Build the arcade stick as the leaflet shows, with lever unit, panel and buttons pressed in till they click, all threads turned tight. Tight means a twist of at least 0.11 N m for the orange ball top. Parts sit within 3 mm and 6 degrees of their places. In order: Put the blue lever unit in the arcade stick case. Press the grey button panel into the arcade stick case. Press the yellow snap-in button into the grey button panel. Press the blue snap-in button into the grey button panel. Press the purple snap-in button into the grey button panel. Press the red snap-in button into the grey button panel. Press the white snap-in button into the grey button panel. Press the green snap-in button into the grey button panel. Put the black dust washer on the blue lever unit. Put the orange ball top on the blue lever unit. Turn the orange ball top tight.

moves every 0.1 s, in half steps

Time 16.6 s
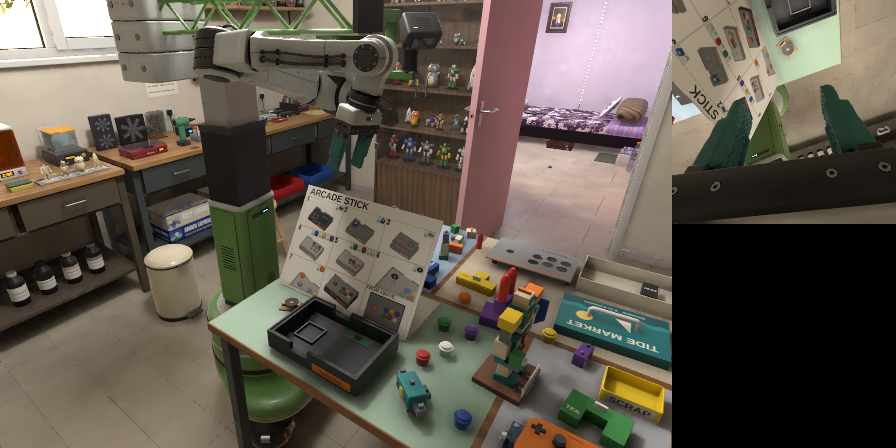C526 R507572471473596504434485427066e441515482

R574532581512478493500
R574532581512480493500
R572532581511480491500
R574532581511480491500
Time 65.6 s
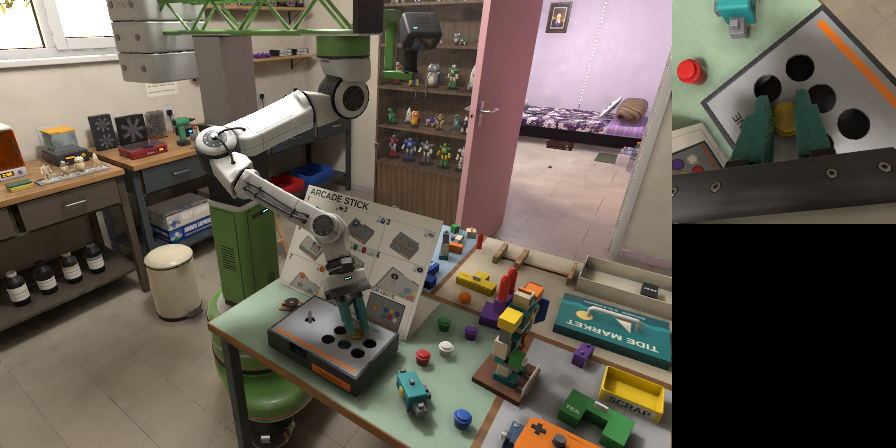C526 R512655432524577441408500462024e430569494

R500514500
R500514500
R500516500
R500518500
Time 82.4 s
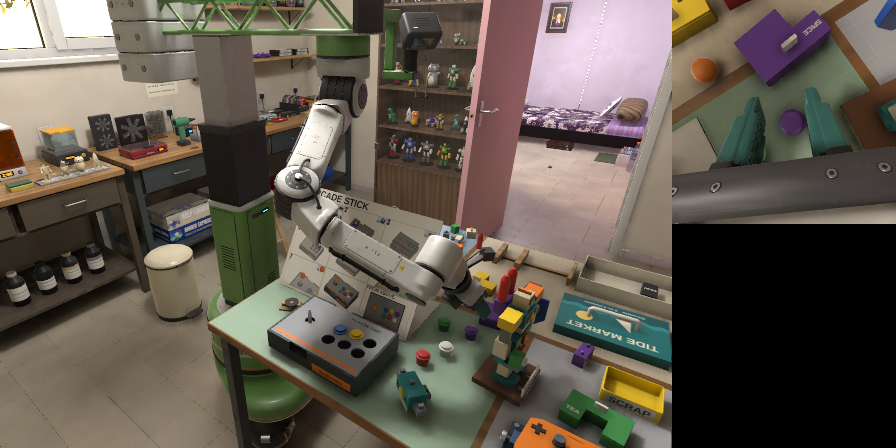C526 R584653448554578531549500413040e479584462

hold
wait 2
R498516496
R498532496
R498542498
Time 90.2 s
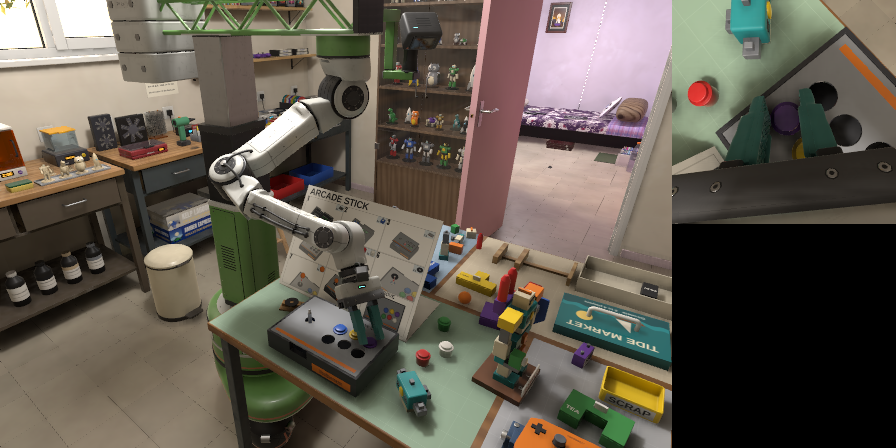C526 R519656425524578443408500462034e436587499

hold
hold
hold
hold
R504480502500498500509
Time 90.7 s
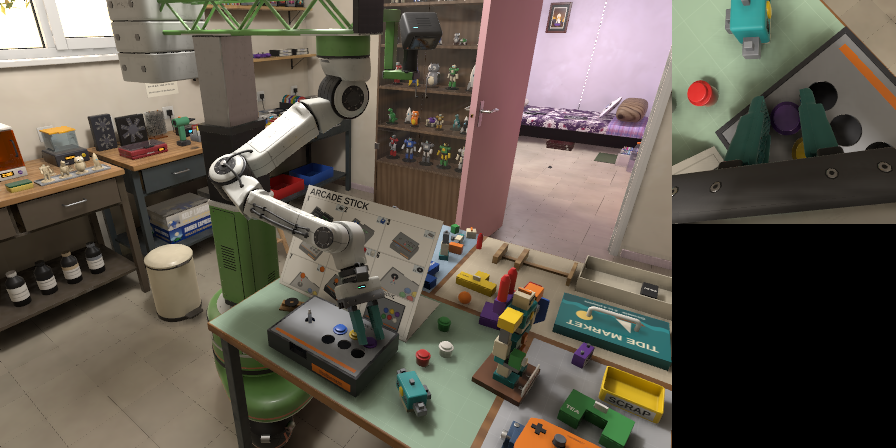C526 R519656425524578443407500462031e436587499

R512458501500492500500
R540448499500482500500
R570456499500474500500
R596472499500470500500
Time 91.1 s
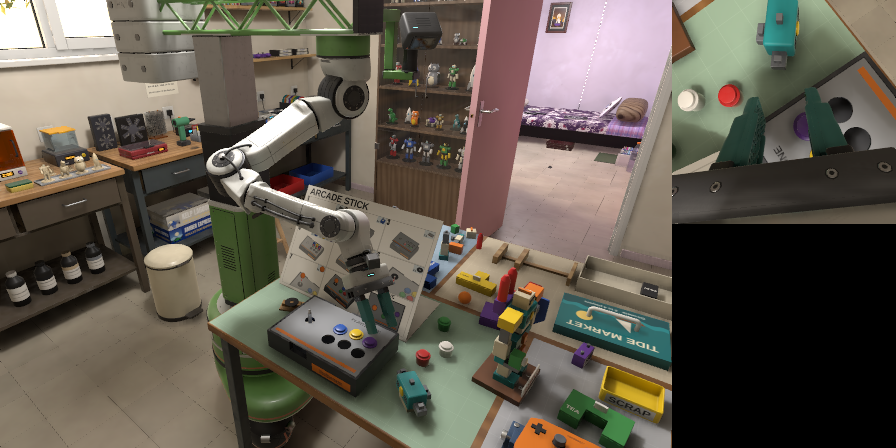C526 R527647425530578446412500452040e437581492

R602492499500470500500
R594512497500472500500
R580526498498474500500
R554532500498480500500e538504467
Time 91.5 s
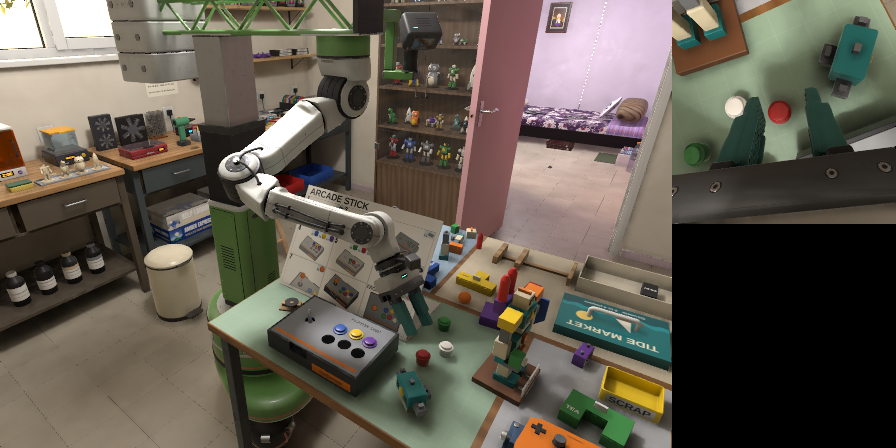C526 R546648424540578453424500435040e447581480

R532530502500486498500
R512518501500492498500
R504508502
hold
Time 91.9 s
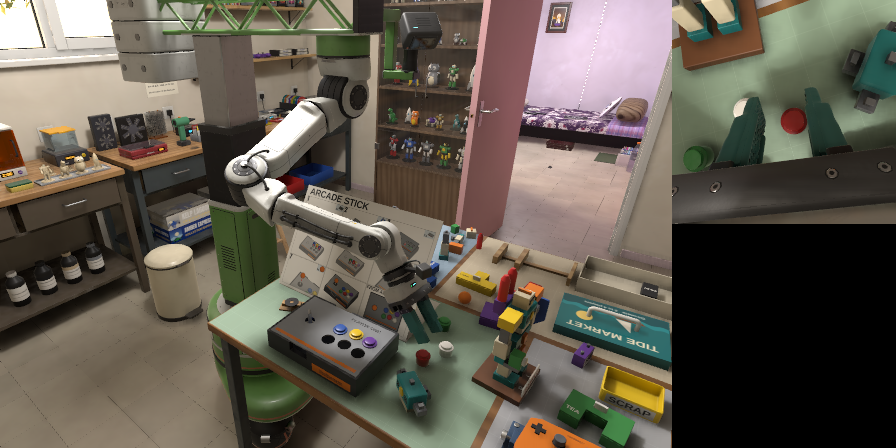C526 R551653425544578455429500430040e450581477

hold
hold
R498516498
R494532496
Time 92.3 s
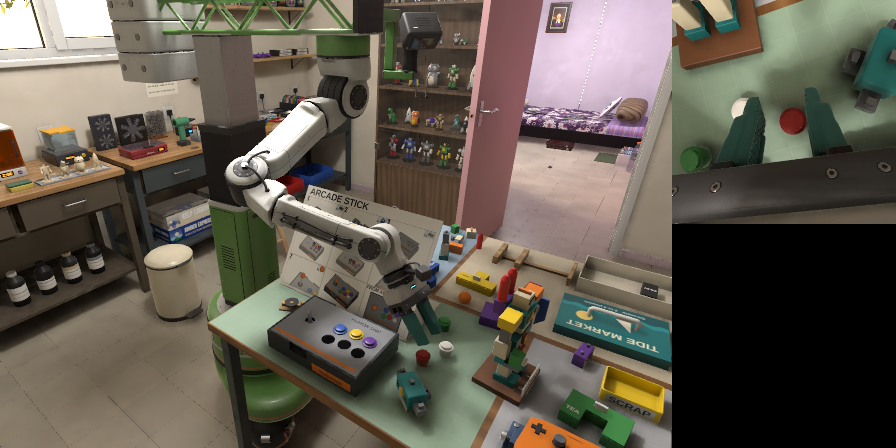C526 R550655424544578455429500430040e450582478

R494542496
R496542498
R500536500
R500524500
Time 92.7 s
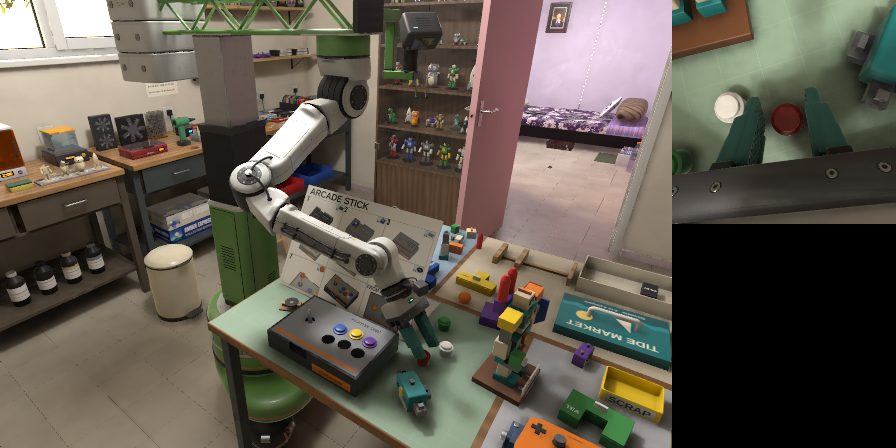C526 R550663424544578455429500430040e452586479

R500512502
hold
hold
R500498500500500500461
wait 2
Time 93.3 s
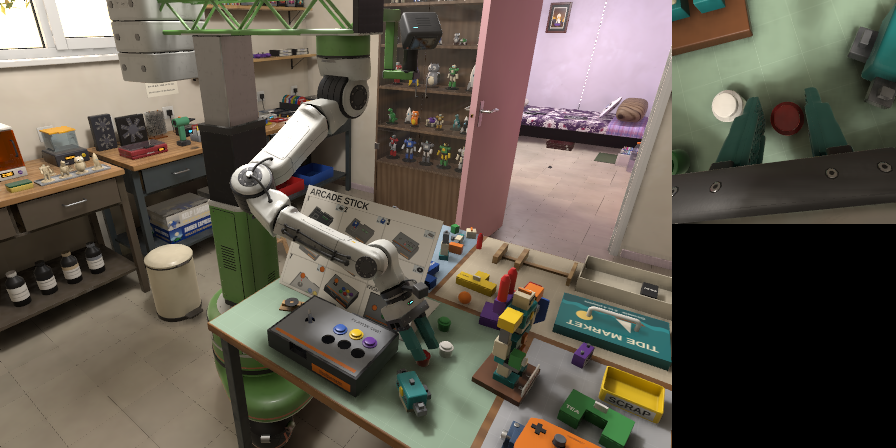C526 R550664424544578455429500430040e452587479

hold
hold
hold
hold
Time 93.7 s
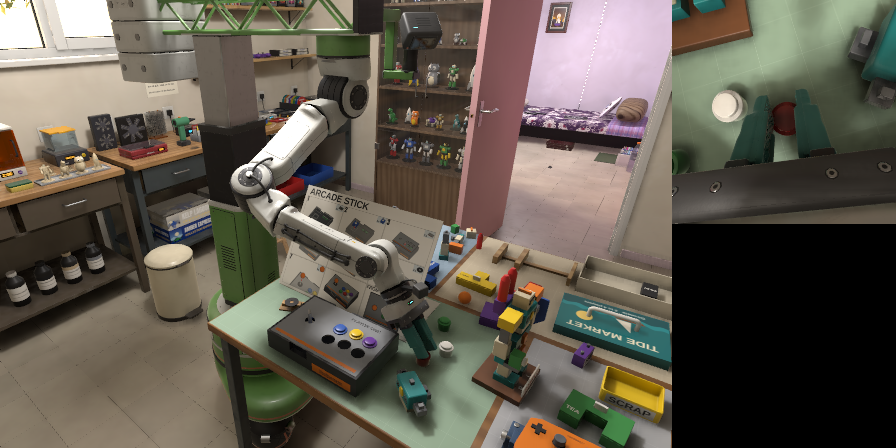C526 R550664424544578455429500430024e452587479

hold
R498478500
R498454500
R488426499500508502500e480466495
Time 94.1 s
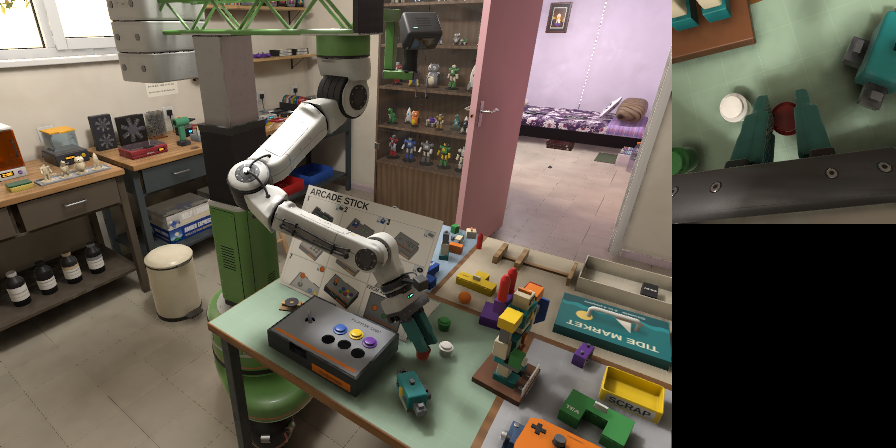C526 R549658424544578455428500430024e451585479

R476408498500516500500e470460502
R454406499500520500500e457460517
R434418499500520500500
R412448500500520500500
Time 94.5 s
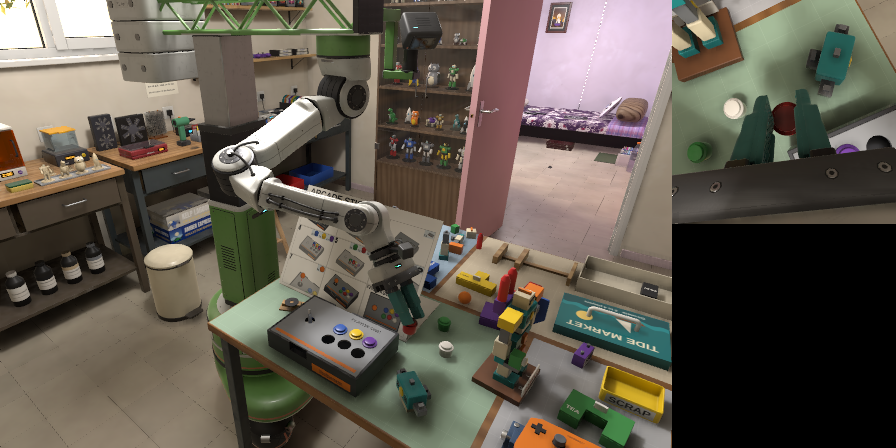C526 R538640424537578449419500441024e443577482

R396478501500522500500
R388496502500522500500
R390504502500520500500
R402522501500518500500
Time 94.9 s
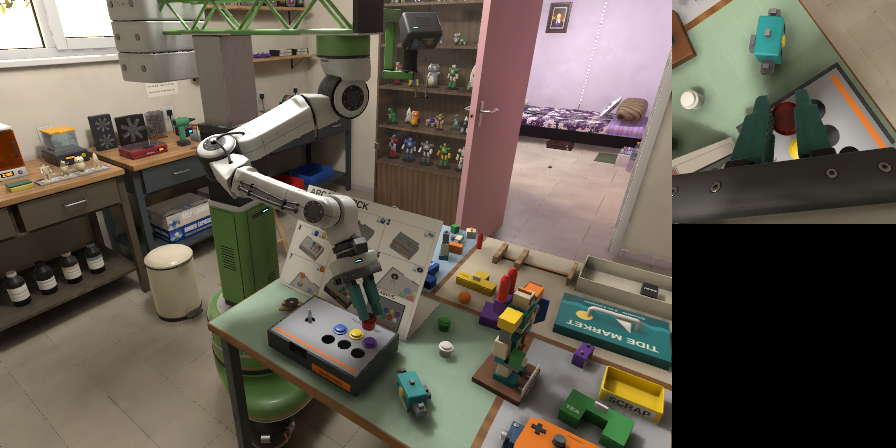C526 R516639424529578444411500454024e430574496

R420536502500518500500
R446540500500514500500
R466532500500510500500
R484518501e498504506
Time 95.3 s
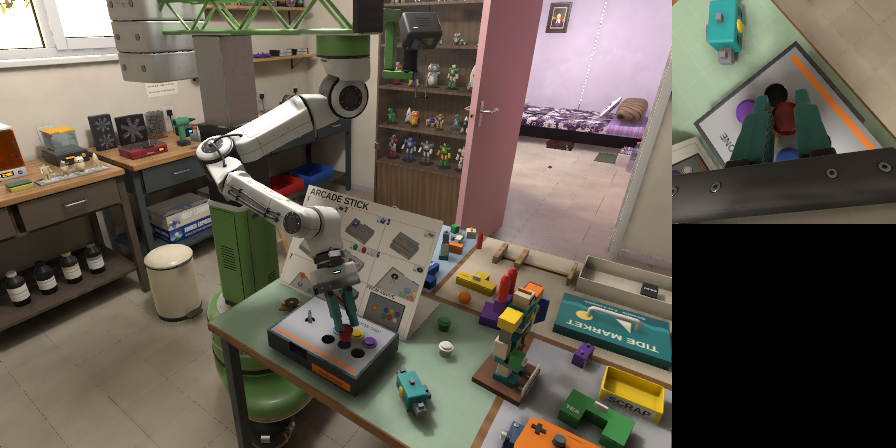C526 R505646424524578442407500462024e427577506

Re500496498
R500500500
hold
hold
R500510500
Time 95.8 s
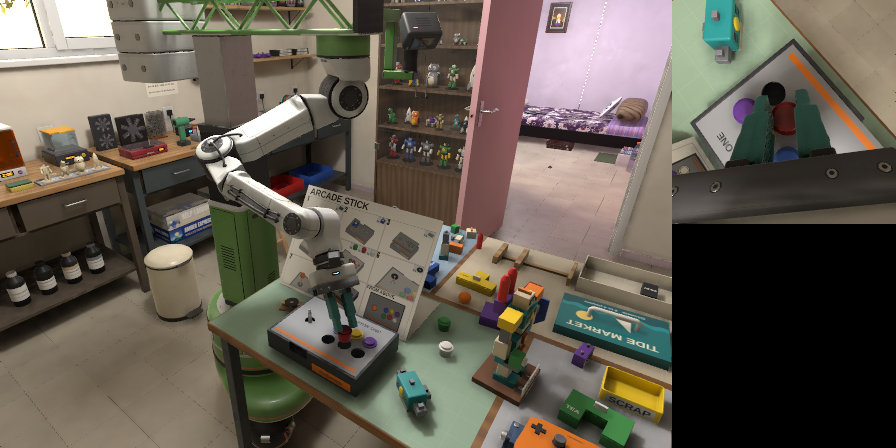C526 R505647425524578442407500462024e427576505

R500522498
R500524498
R500518500
R500514502
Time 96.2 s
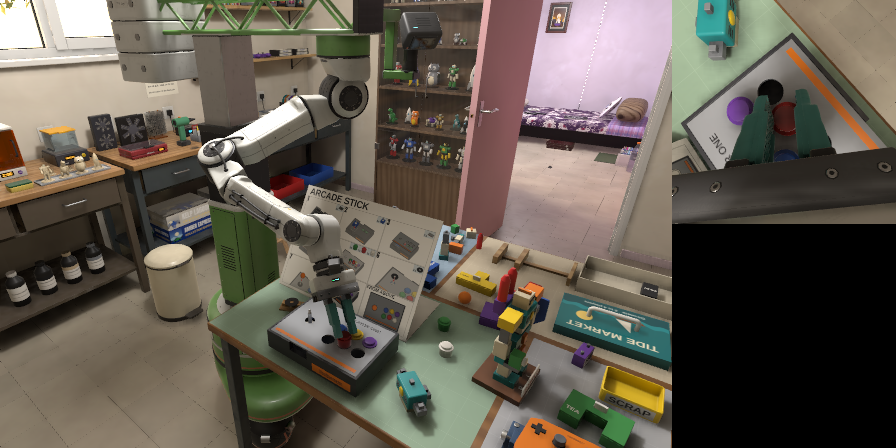C526 R505651424524578442407500462024e428579506

R500512502
R500508500
hold
hold
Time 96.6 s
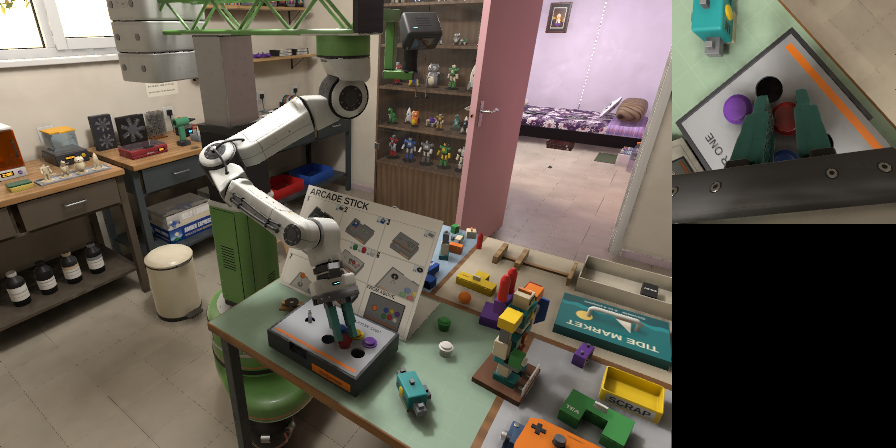C526 R505653424524578442407500462024e428580506

hold
R500504500
R500512500
R500516500
R500516500
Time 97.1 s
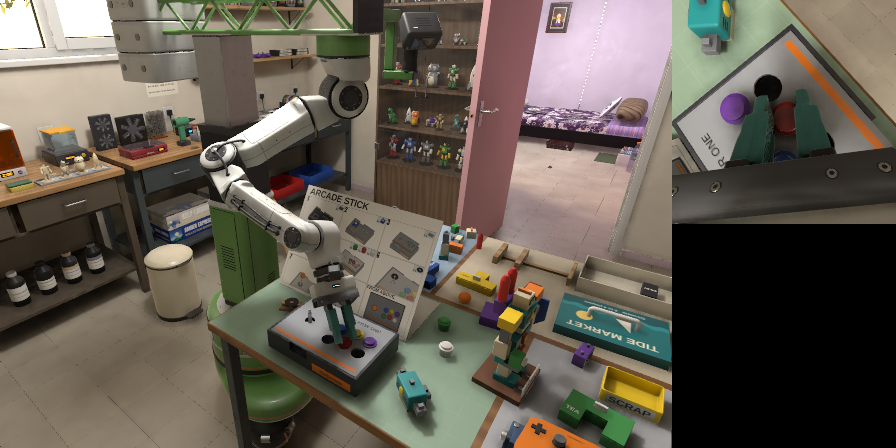C526 R505655424524578442407500462024e429581506

R500514500
R500514500
R500518500502500502500
R500518500
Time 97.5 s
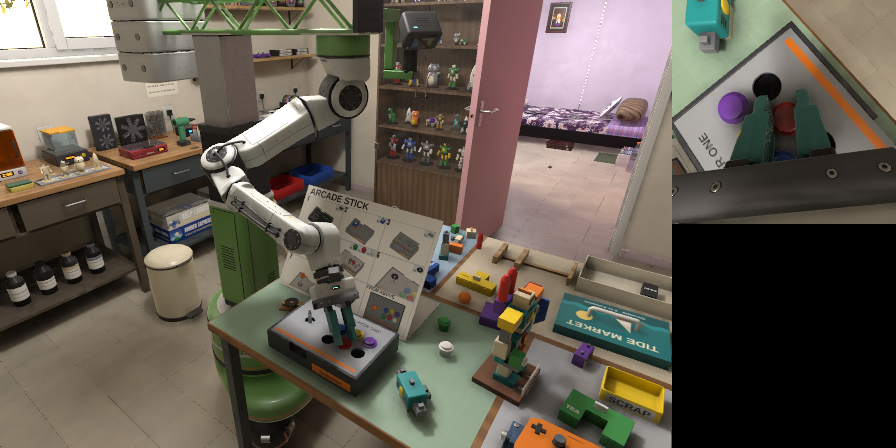C526 R505656424524578442407500462024e429582506

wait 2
R500512500
R500504500
R500500500
R500494500
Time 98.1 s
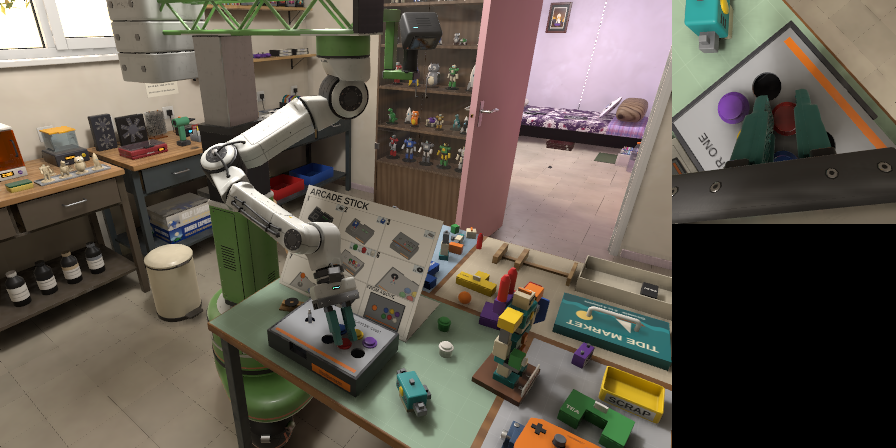C526 R505656424524578442407500462024e429582506

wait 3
R500496500
R500500500500500500510
R500500500500500500507
hold
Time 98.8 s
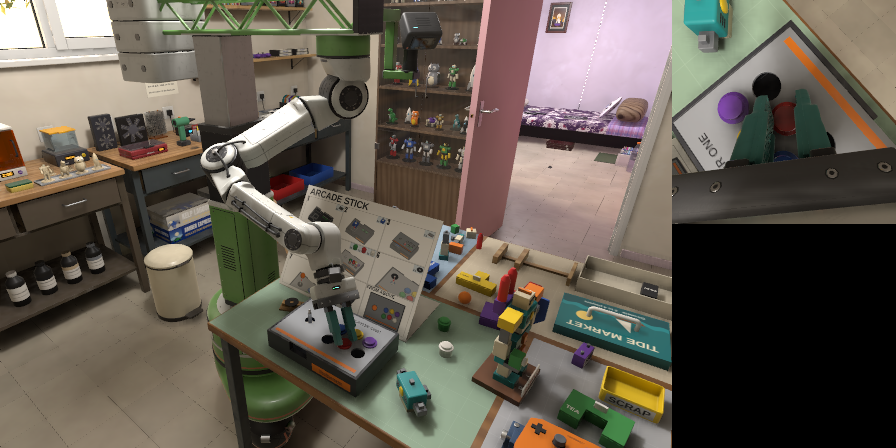C526 R505656424523578442407500462024e429582506

hold
hold
hold
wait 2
R506480502500494500509
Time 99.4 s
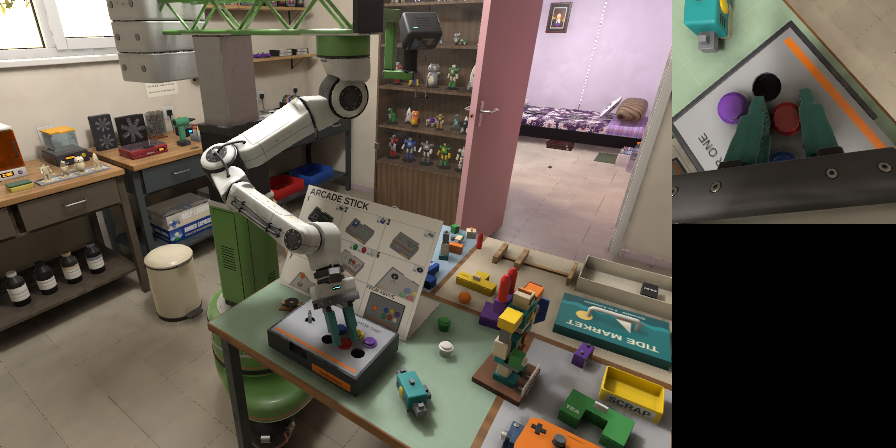C526 R505656424523578442407500462031e429582506

R518460503500486500500
R550452504498468500500
R585456510500452498500e513424425
R607470512500442498500e531420404
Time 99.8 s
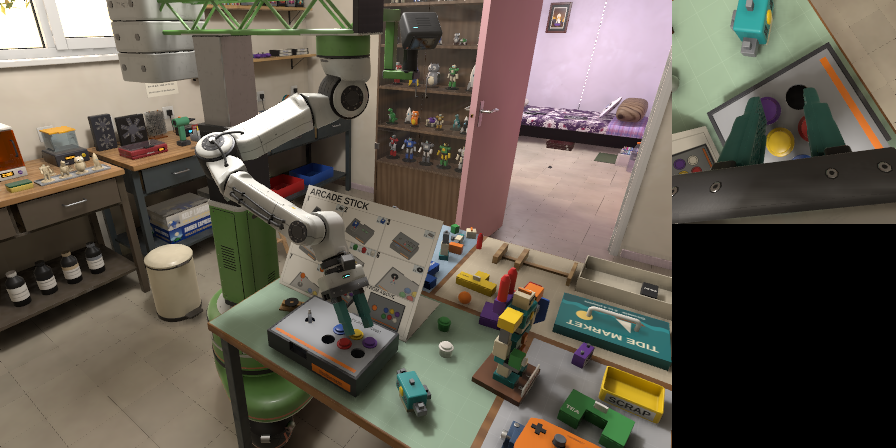C526 R515647426535578448417500444040e429571497

R615486514500440500500e552424392
R618498518500438500500e570426389
R616500520500438498500e588426389
R603500513500446498500e578460418
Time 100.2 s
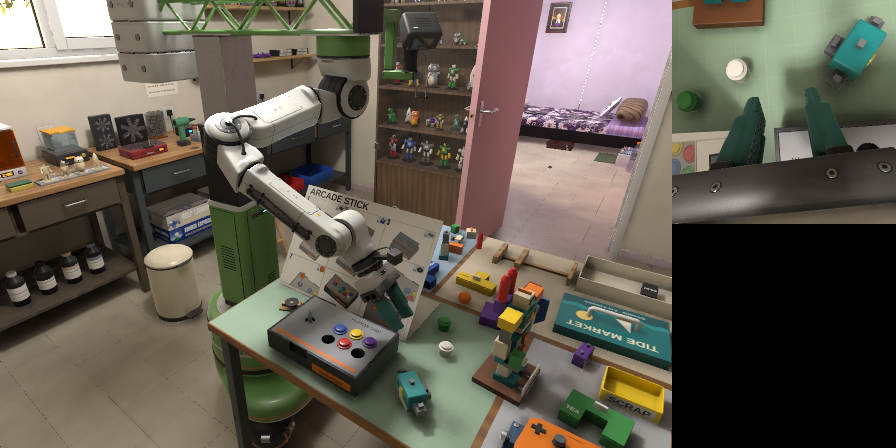C526 R539646429554578468449500414040e443556474

R591500510500452500500e551524460
R583508512500454500500e535574487
R583522514500452498500
R573530513500456498500
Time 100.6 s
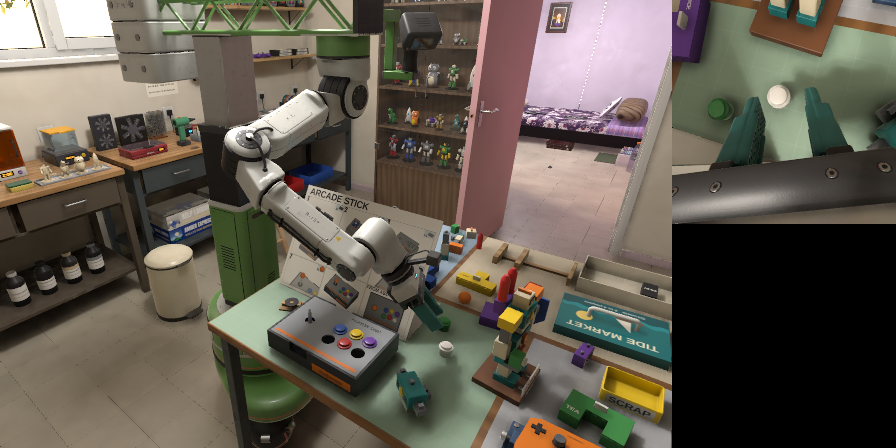C526 R557648431561578488481500402040e453566468

R553530512500466498500
R533522508498478498500
R514512503
R504504502500496500500
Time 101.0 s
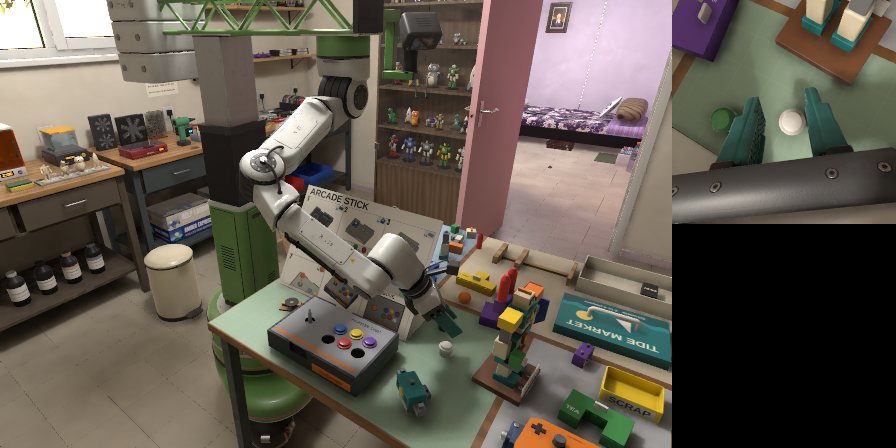C526 R566653433563577499499500400040e460576468

hold
hold
R498516498
R498532496
